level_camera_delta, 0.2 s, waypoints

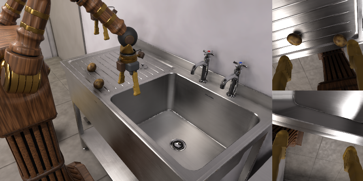R -32 448 728, 0 100 0, 60 0 -80, 100. L -190 350 1105, 0 100 0, 60 0 -80, 100. Camera 889, 0 54 84, 100 0 0

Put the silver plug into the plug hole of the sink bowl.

R499531500500500500500 L500530500500500500500
